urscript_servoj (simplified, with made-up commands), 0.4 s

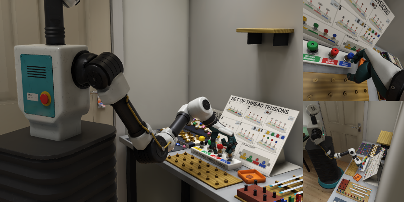R joints 21 16 89 -13 -85 47, 514 -410 84, 0 0 -100, 63 -78 1, 39, tips 15 18 124, 23 70 125, 6 75 125, -10 40 66, -22 39 59. Torso joints 422. Base. Camera -954 -917 617, 85 49 -20, 50 -87 -1
servoj([0.3614, 0.2723, 1.5594, -0.2240, -1.4776, 0.8220])
rq_move(151)
set_thumb([0.015, 0.018, 0.124])
set_index([0.023, 0.070, 0.125])
set_middle([0.006, 0.075, 0.125])
set_ring([-0.010, 0.040, 0.066])
set_little([-0.022, 0.039, 0.059])
set_torso([0.422])
set_base([0.000, 0.000, 0.0000])

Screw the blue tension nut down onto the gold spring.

servoj([0.3785, 0.2319, 1.5516, -0.2368, -1.4706, 0.7743])
rq_move(149)
set_thumb([0.014, 0.018, 0.124])
set_index([0.024, 0.073, 0.125])
set_little([-0.021, 0.039, 0.059])
set_base([0.000, 0.000, 0.0001])
